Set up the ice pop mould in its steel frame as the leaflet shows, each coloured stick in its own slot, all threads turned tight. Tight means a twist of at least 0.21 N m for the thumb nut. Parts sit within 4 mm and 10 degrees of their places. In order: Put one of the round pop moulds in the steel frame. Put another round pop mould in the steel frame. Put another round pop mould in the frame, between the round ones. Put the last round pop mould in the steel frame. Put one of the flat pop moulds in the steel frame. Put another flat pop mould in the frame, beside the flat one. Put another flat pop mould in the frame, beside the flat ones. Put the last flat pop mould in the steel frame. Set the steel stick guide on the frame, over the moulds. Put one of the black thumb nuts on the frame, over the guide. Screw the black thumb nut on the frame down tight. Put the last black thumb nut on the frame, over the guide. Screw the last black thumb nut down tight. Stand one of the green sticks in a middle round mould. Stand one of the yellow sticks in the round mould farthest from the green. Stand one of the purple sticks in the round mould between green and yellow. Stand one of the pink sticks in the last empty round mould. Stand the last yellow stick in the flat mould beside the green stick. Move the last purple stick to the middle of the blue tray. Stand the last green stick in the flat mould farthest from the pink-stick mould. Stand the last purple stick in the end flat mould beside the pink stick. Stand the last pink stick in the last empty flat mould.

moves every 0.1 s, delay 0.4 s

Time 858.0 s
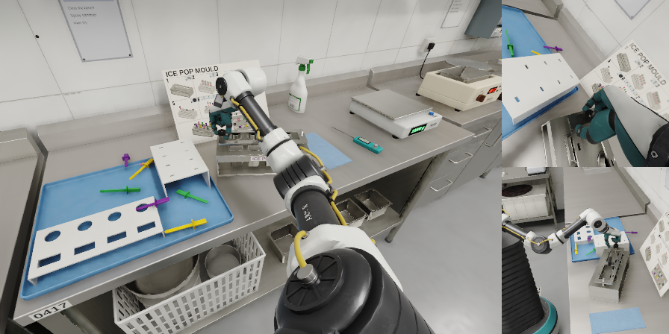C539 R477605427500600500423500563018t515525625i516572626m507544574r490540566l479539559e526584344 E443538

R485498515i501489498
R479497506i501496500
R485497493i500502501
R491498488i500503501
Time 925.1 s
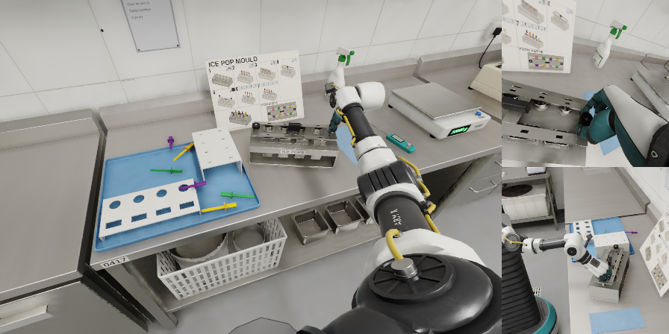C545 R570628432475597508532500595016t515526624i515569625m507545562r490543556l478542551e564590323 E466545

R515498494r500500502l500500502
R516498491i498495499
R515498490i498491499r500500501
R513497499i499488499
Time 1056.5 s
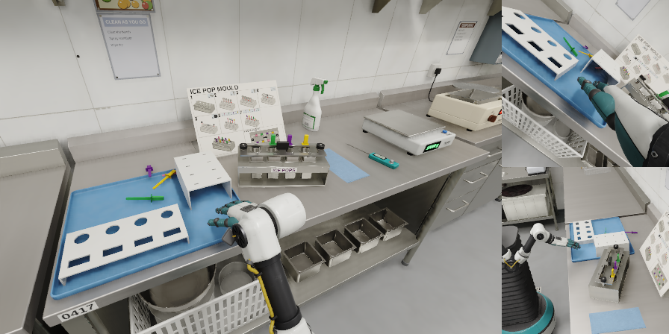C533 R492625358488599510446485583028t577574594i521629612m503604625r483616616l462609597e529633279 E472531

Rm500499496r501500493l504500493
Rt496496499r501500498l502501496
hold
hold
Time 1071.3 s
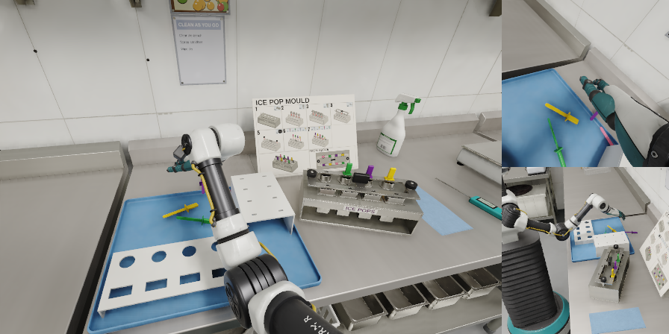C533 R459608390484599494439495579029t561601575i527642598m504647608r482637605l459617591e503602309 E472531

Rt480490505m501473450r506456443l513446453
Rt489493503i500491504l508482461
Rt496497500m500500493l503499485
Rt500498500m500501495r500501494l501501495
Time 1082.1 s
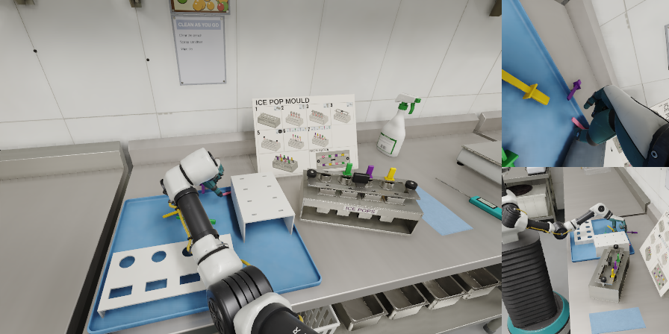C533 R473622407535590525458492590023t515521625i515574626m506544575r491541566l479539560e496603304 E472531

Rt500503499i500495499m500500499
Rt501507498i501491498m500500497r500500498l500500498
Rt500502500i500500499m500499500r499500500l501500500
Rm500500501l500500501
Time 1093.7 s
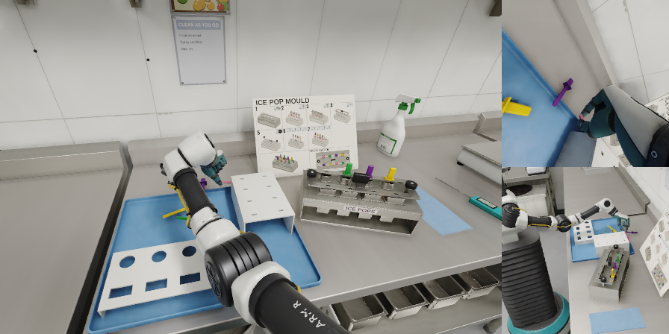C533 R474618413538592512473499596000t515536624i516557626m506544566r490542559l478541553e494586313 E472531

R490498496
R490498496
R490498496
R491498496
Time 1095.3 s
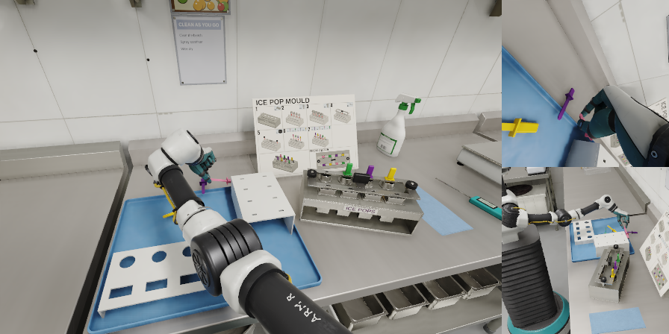C533 R466615411537592516468496595000t515536624i516557626m506544566r490542559l478541553e491588310 E472531

R510471486503492496500
R515474483502494496500i501492497
R522482481502496496500t501509497i502491497m500500499
R528492480502497497500t501510497i502490497r500501499l501500499
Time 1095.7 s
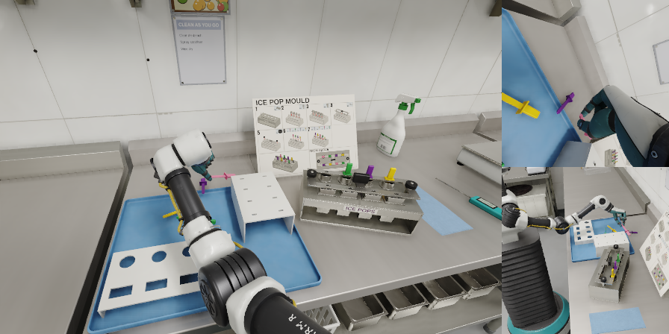C533 R467609407532590528446492584000t515536624i516557626m507545565r490542558l478541552e493597306 E472531

R531499479501498498500t501512496i502488496m500500498
R532503479501499498500t502513496i502487495r499501498
R531504479501499497500t502514495i502485494l500501499
R530504480501499497500
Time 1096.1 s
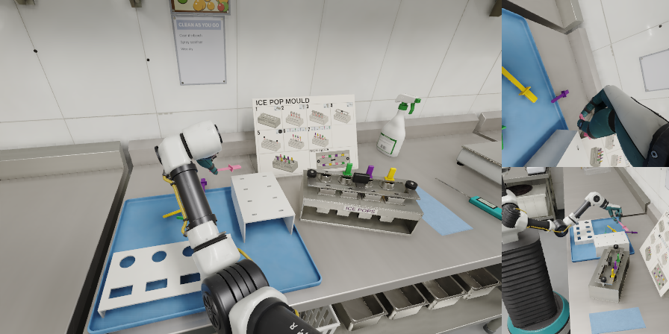C533 R475600401534587535439492579000t515536624i516557626m507545565r490542558l478541552e496603304 E472531

R527505481501499498500t502515495i502486495
R519509487500499498500t502513496i502488496
R509512493t501508497i501492497
R503509497t501507498i501493497
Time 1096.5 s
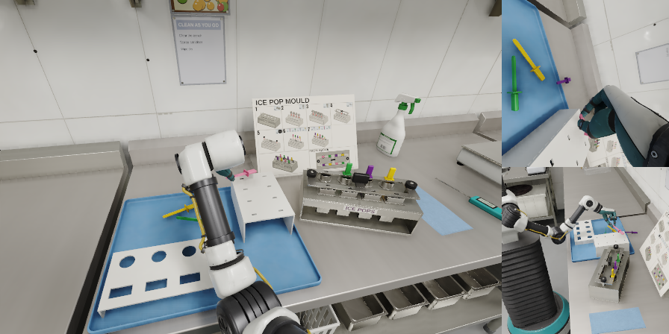C533 R488602392536585538437492577000t515536624i516556625m507545563r490543556l478542551e503613299 E472531

Ri501493498m500500501r500500501l500499501
R499499499t501507498i501494498
Rl501499501
hold
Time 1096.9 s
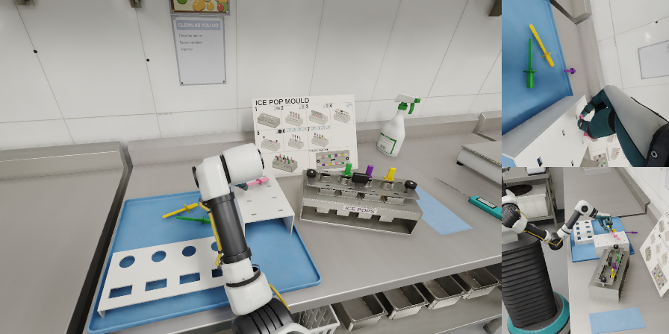C533 R495606388537585538436493576000t515536624i516556626m507545563r489543556l478542551e507618296 E472531

hold
Ri501493498m500500501r500499501l500500501
hold
hold
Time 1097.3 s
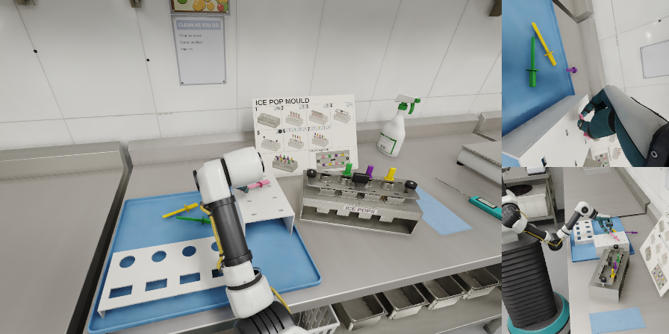C533 R495607388537585538436494576000t515536624i516557626m507545564r490542557l478541552e507618296 E472531

R499498499
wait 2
R500500499
R500503499
R500504499
R500503498t501505499i501495498
Rt500502500i500498500
Rt500499500i500501500
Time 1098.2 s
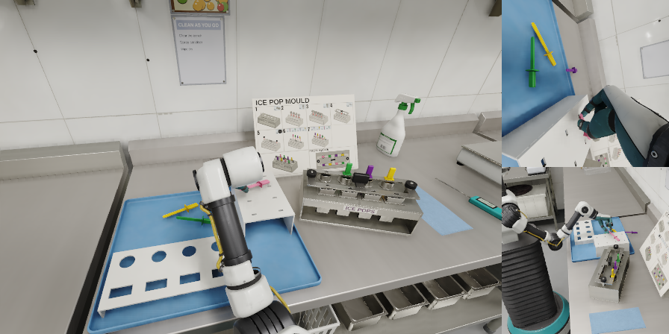C533 R495607388537585538436494576000t515536624i516557626m507545565r490542558l478541553e508618296 E472531

R499498499t500497500i500503500
Rt500495499i499505499
Rt500490499i499511499m500498503r500500502l501499502
Rt500493500i499508500m500499504r500500504l501499504
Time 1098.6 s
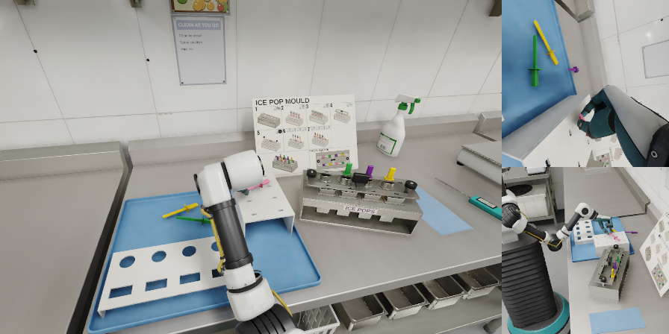C533 R495609388537585538436494576001t515536625i516558626m507545565r490542558l478541553e508619295 E472531

Rm500500503r500499504l500500503
Rm500500502r500500503l500500503
Ri500499500m500500502r500500502
Ri500499500r500500502
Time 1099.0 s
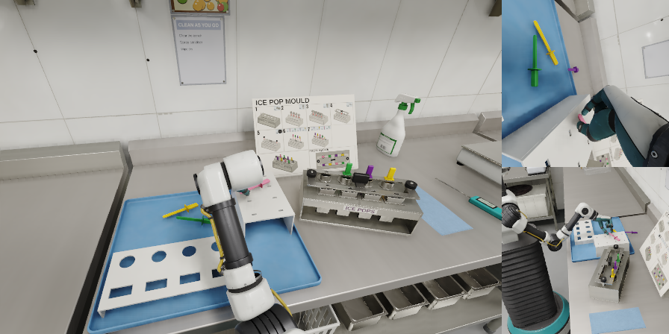C533 R495609388537585538436494576011t515528624i515565625m507544567r490542559l478540554e508619295 E472531

Rm500500502r500500502l500500501
Rm499500502
Rm499500502r500499501l501500501
Rm500500502r500499501
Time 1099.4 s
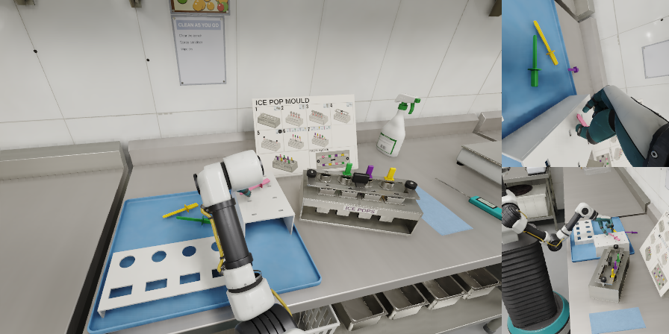C533 R495609388537585538436494576015t515526624i515568625m507543570r490542563l478540557e508619295 E472531

R499496498m500500502
R497492495m500500502l500499501
R495487493r500500501
R494486493
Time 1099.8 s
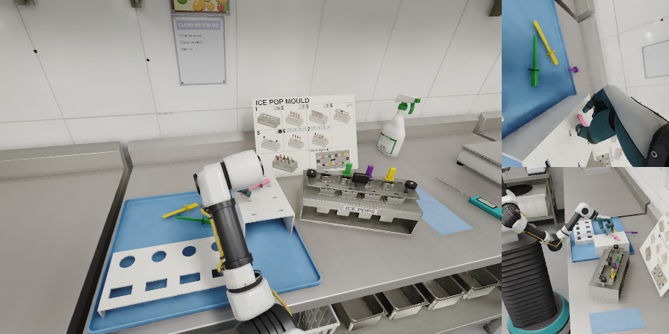C533 R495609388537585538436494576015t515526624i515568626m506543572r490541565l478540559e508619295 E472531

R494488494
R497493496
hold
hold
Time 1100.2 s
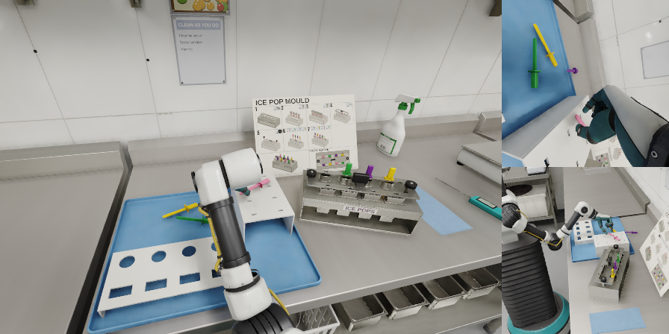C533 R494606387537585538436494577015t515526624i515568626m506543574r490540566l478539559e505617295 E472531

hold
R499497499
R499492499501500500500e501494500
R500484498e502487499
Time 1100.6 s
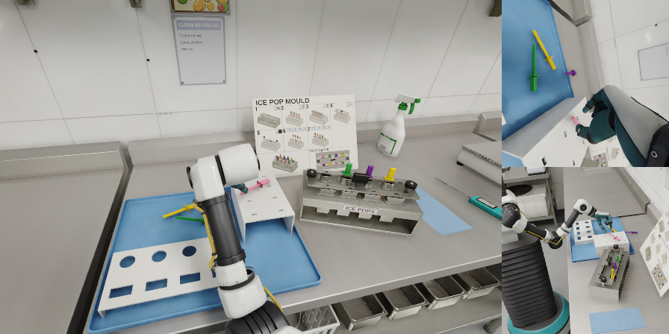C533 R493604386537585538436494576015t515526624i515568626m506543574r490540566l478539560e504617296 E472531

R500477498e502479499
R500473498e502475500
R499473498e502474501
R499476499e502476500
R499479499e503478499
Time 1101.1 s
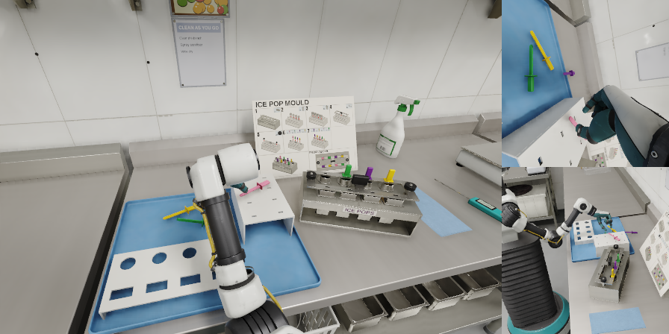C533 R492603387537584539436493576015t515526624i515568626m506543574r490540566l478539560e504615296 E472531

R500479499e503478499
R500477498e503478499
R500478498e502478499
R499479498e502478499
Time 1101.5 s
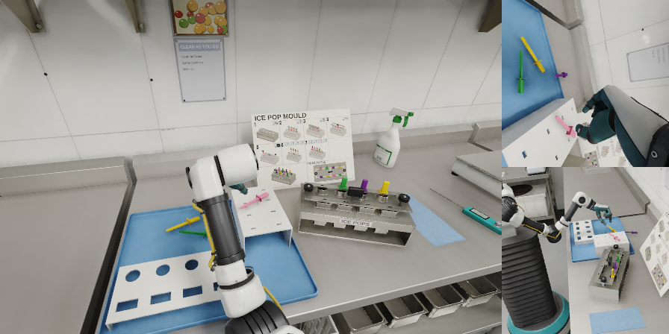C532 R491602389537584539436493576015t515526624i515568626m506543574r490540566l478539560e502614299 E472531

R499480499e502479499
R499479499e502479500
R500481499e502480500
R500484498e503482498
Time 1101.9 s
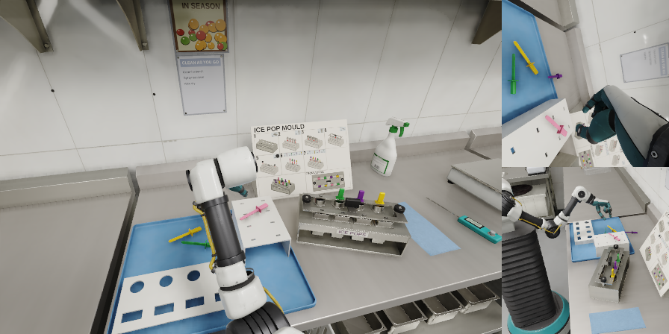C531 R490603391537584539436493576015t515526624i515568626m506543574r490540566l478539560e502614299 E472531

R500490498e503488497
hold
hold
R499499499
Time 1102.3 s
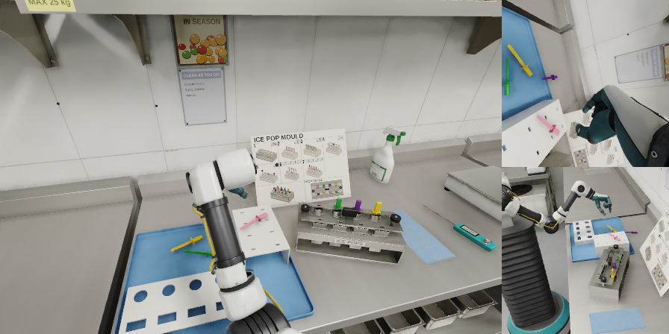C531 R490604392537584539436493576015t515526624i515568626m506543574r490540566l478539560e502615300 E472531

hold
hold
B503496495
B510486483
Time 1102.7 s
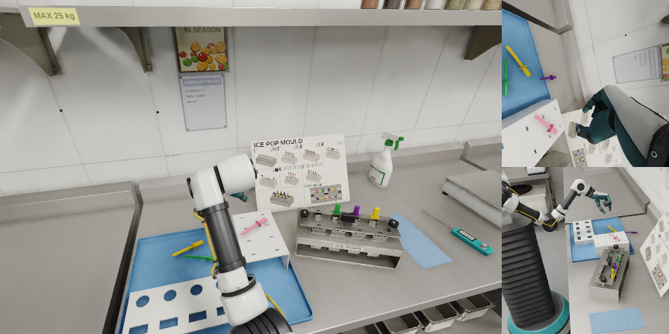C530 R490606392537584539436493576015t515526624i515568626m506543574r490540566l478539560e502617299 E472531

B517476471
B518474469
B513481478
hold
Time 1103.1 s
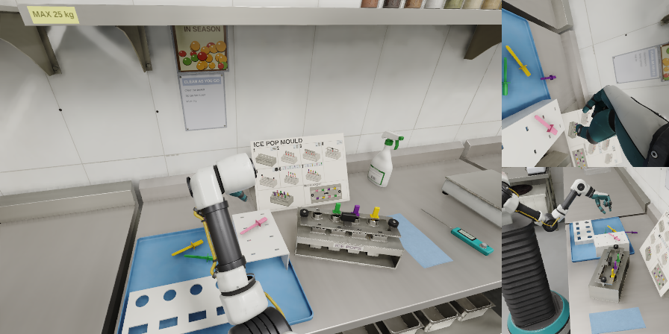C530 R490605392537584539436493576015t515526624i515568626m506543574r490540566l478539560e505617302 E472531

hold
hold
hold
hold
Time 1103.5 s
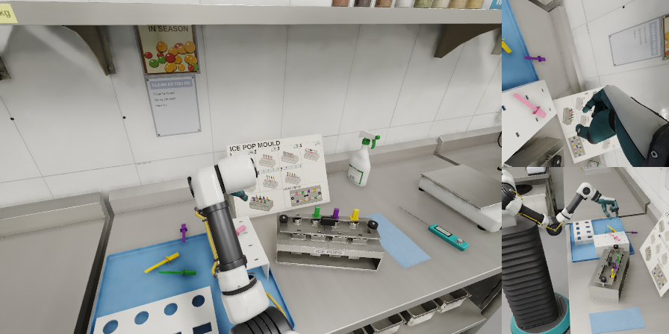C531 R490607391537585538436494576015t515526624i515568626m506543574r490540566l478539560e501616296 E472531

hold
hold
hold
hold
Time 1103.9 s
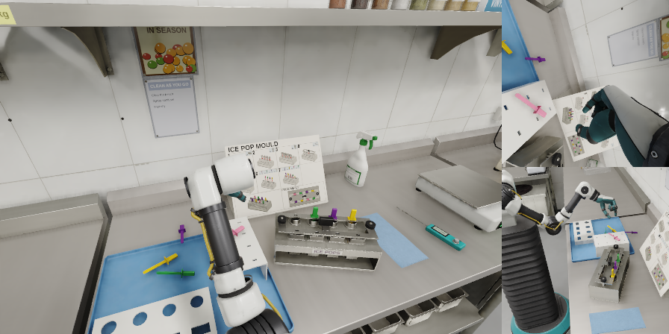C530 R490605392537584539436493576015t515526624i515568626m506543574r490540566l478539560e503617301 E472531

hold
R499498498 E499501
E494516
E485542
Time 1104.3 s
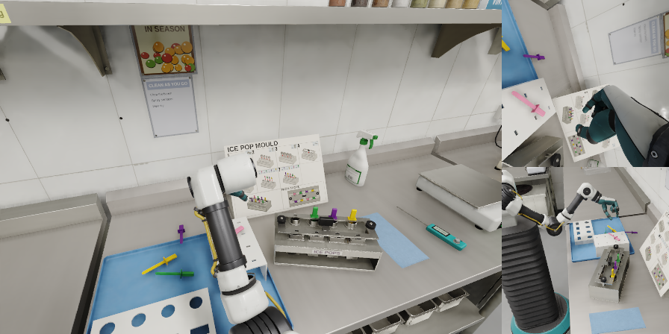C531 R490606392537585539436493576015t515526624i515568626m506543574r490540566l478539560e502616298 E472531

E476568
E472579
E476567
hold
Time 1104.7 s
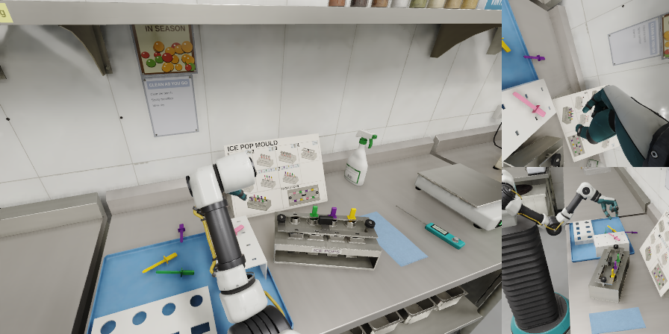C532 R488605392537584539435493576015t515526624i515568626m506543574r490540566l478539560e502616300 E471532

hold
hold
hold
hold
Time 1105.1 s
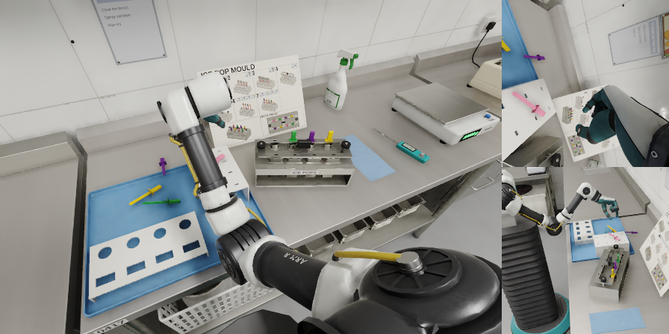C549 R470598394532584543427493568015t515526624i515568626m506543574r490540566l478539560e494609303 E465549

hold
hold
R498507499498499501500t500499500i500501500
R497518500495499503500
R495531502491498505500
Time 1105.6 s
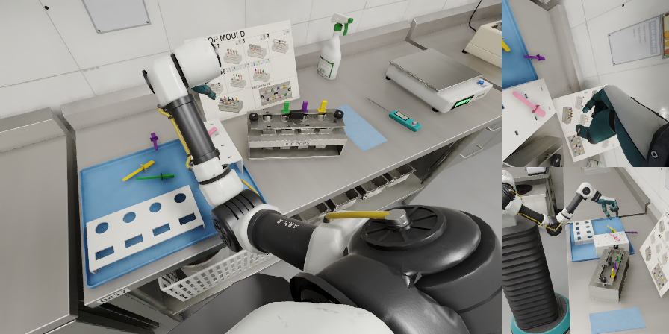C552 R468598394532584543426493567015t515526624i515568626m506543574r490540566l478539560e493609304 E465552

R494540503489497506500
R493544504488496506500
R493542503488496506500
R494533502490497505500
R496522501494498504500
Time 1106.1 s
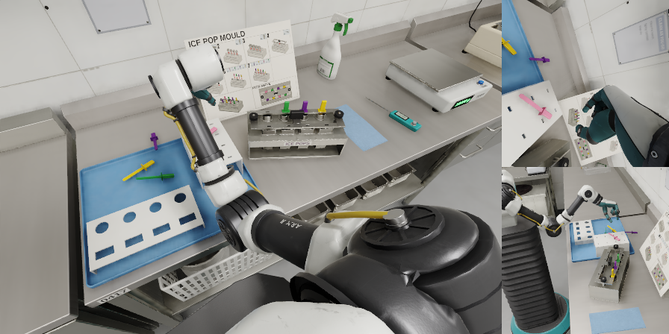C552 R466608395526590536425496566016t515525624i515569626m506543574r490540566l478539560e498611305 E465552

R498510500497499503500
hold
hold
hold
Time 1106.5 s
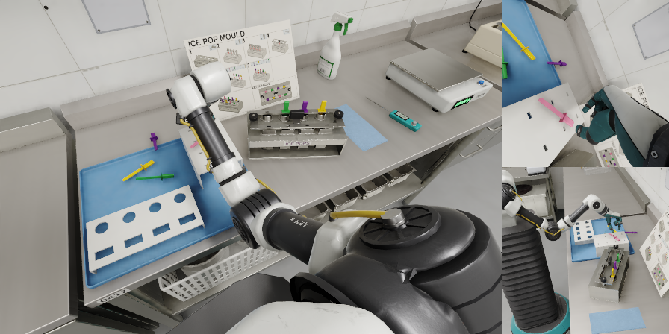C552 R464625396518596522422500563016t515525624i515569626m506543574r490540566l478539560e503612307 E465552

hold
hold
hold
R501506498501501499500
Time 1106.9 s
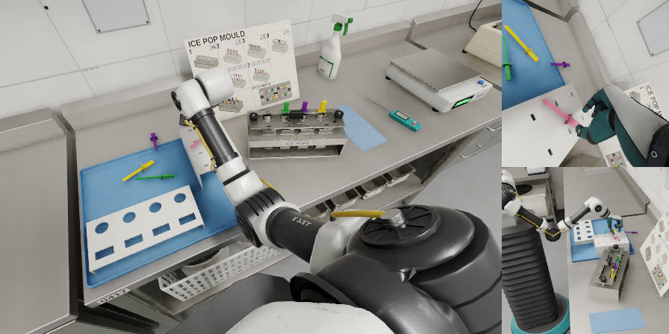C552 R463627396516597521422500562016t515525624i515569626m506543574r490540566l478539560e504612307 E465552

R503515499
R503520500
R503518502
R503514502
R502510501
R501505499
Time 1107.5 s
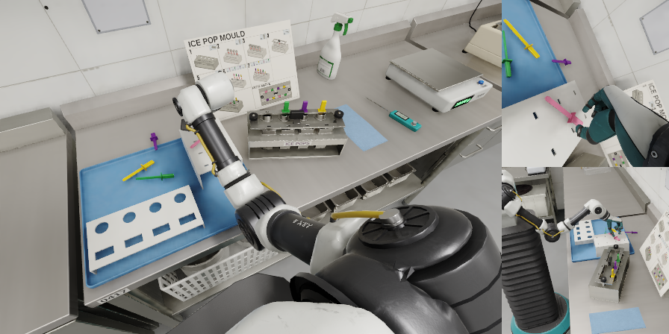C552 R464632396517596521422500563016t515525624i515569626m506543574r490540566l478539560e505614305 E465552

hold
hold
Rt501505500i500495500
hold
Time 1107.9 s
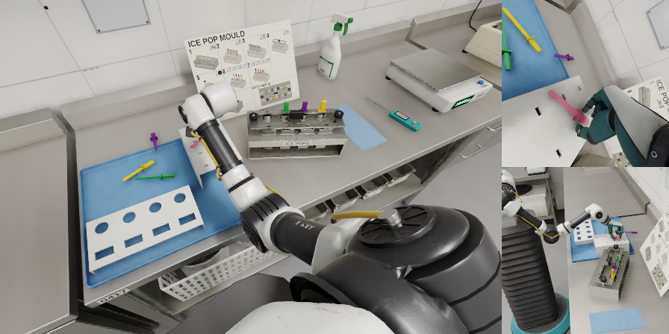C552 R465636398517596522422500563016t515525624i515568625m506543574r490540566l478539560e507615305 E465552

Ri500494500
Rt501504500i501493500
Rt500504500i501493500
Rt500504500i501492499
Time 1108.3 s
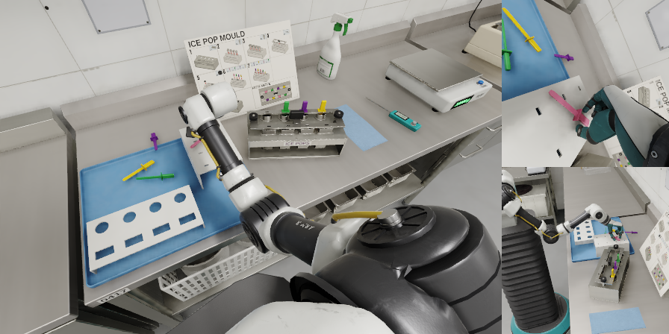C552 R465636398517596522422499563012t515528624i515567626m506543574r490540566l478539560e507615305 E465552

Rt500504500i501491499
Rt500504500i501491499
Rt500503499i501493498r500500499
Rt501507497i502489496m500500498r500500497l501500498
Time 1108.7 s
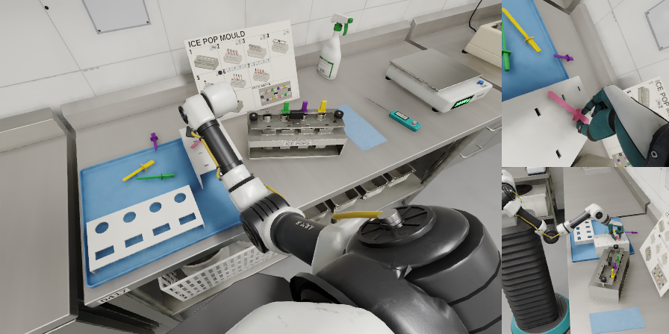C552 R465636398517596522422499563006t515532624i515562626m506543574r490540566l478539560e507615305 E465552

Rt501511496i502486495m500500497
Rt501512496m500500497r500500497l501501497
Rm500500497r500500497
Rm500500497l501500497
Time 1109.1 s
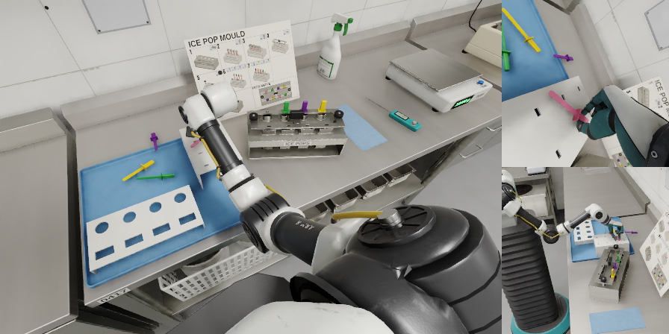C552 R465636398516596522422499563004t515533624i515560626m506543574r490540565l479539559e507615305 E465552

Rm500500497r500500497l500500498
R501501498t501510497i502488496m500500497l500500498
R500496498t501508498i502489497m500500497r500501497l500500498
R500489498i502490497m500500497l500501498
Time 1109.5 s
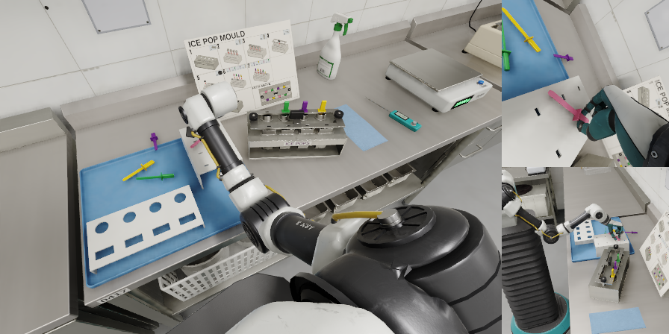C552 R465636398517596522422499563003t515533624i515559626m506544570r490540562l479540556e507615305 E465552

R500477498t500506499i501492498m500500497r500501498
R500467498t500504499i500495498m500501499r500501499
R499459498m500500501r500501501l500500501
R500454498m500500502r500500502
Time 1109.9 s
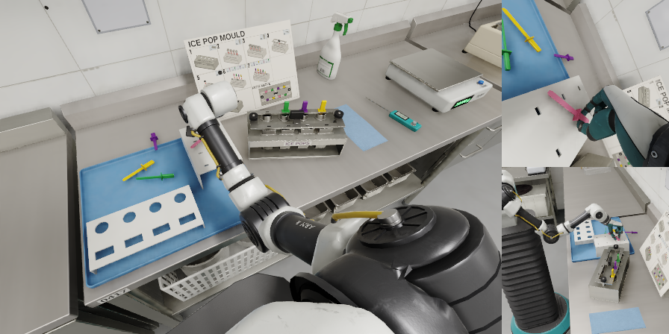C552 R465635398517596521422500563004t515533624i516559626m506544566r490541558l479540553e506614305 E465552

R504448501501499499500t501506499m500500502l500500502
R512448505503496499500
R528461512506492498500
R543479518508488497500
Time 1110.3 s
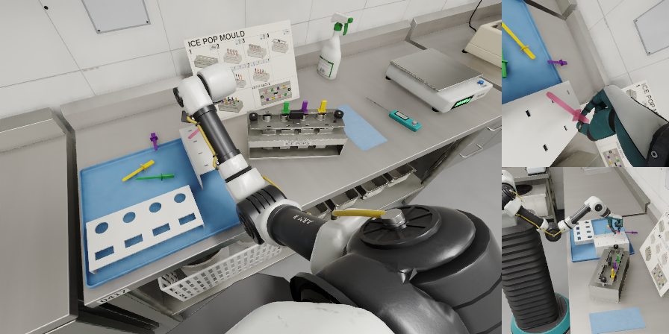C552 R465619397517596521422500563005t515532624i516559626m506544566r490542559l478541553e504610310 E465552

R551492522509486497500
R552497523510485497500
R552499523510485497500
R552499523510485497500
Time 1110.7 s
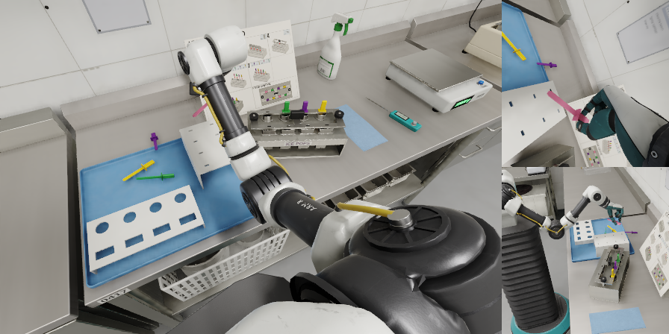C552 R476604403517594531416498554005t516532625i516560626m506544567r490541560l478541554e513606318 E465552

R553499524511485497500
R553499523511484497500t500506498
R552499523510485497500t500507498i501493498
R552499524510485497500l501500499
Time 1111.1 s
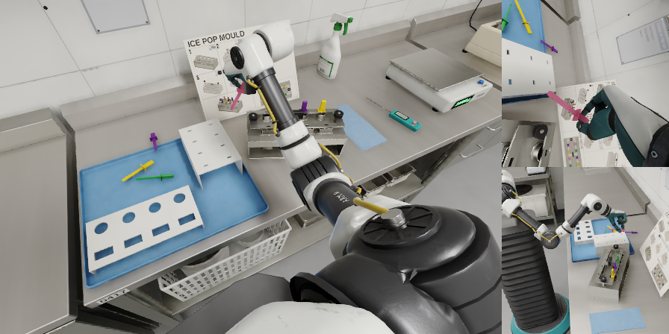C552 R498604413513587547406496534005t516532625i516560626m506544567r490541560l478541554e540603323 E465552

R551501524510485497500t500506498r500500499
R547504521510486497500m500500499
R532511514507491498500t500505499i501494499
R516517506504495499500t500504499i501495499m500499500r500500501
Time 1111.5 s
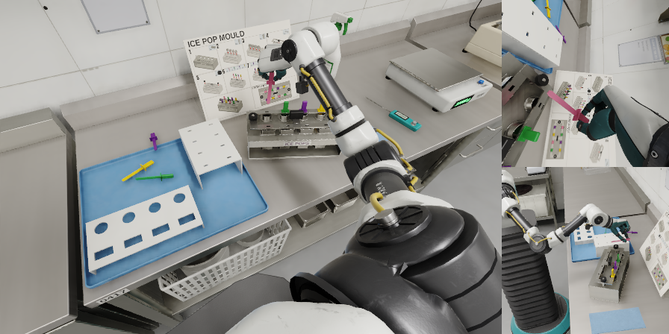C552 R520604425505579561401497512004t516533624i516560626m506544567r490541560l478541554e564592323 E465552

R504513500t500505499m500500501l500500501
hold
Rm500500501
hold
